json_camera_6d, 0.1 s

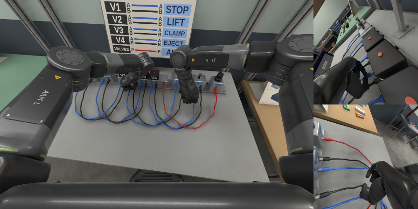R 146 -31 603, -14 44 89, 67 70 -24, 9, tips 18 30 106, 18 65 108, 6 43 74, -10 40 66, -22 39 59. L -160 -86 714, -1 63 77, 100 4 -2, 0, tips 15 -39 107, 18 -55 110, 6 -46 62, -11 -44 55, -22 -42 50. Base. Head 0 54. Camera 1424, 0 -58 -82
{"right": {"position": [0.146, -0.031, 0.603], "rotation": [0.732, -0.556, 0.394, 0.666, 0.705, -0.244], "gripper": 0.009, "thumb": [0.018, 0.030, 0.106], "index": [0.018, 0.065, 0.108], "middle": [0.006, 0.043, 0.074], "ring": [-0.010, 0.040, 0.066], "little": [-0.022, 0.039, 0.059]}, "left": {"position": [-0.160, -0.086, 0.714], "rotation": [0.044, -0.773, 0.633, 0.999, 0.039, -0.021], "gripper": 0.000, "thumb": [0.015, -0.039, 0.107], "index": [0.018, -0.055, 0.110], "middle": [0.006, -0.046, 0.062], "ring": [-0.011, -0.044, 0.055], "little": [-0.022, -0.042, 0.050]}, "base": [0.000, 0.000, 0.000], "head": [-0.001, 0.944]}

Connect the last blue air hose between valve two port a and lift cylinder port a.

{"right": {"position": [0.146, -0.031, 0.603], "rotation": [0.732, -0.556, 0.394, 0.666, 0.705, -0.244], "gripper": 0.009, "thumb": [0.018, 0.030, 0.107], "index": [0.018, 0.065, 0.107], "middle": [0.006, 0.043, 0.074], "ring": [-0.010, 0.040, 0.066], "little": [-0.021, 0.039, 0.058]}, "left": {"position": [-0.160, -0.093, 0.719], "rotation": [0.057, -0.773, 0.631, 0.998, 0.047, -0.032], "gripper": 0.000, "thumb": [0.019, -0.052, 0.100], "index": [0.022, -0.041, 0.101], "middle": [0.006, -0.046, 0.061], "ring": [-0.010, -0.043, 0.055], "little": [-0.022, -0.042, 0.050]}, "base": [0.000, 0.000, 0.000], "head": [-0.003, 0.943]}
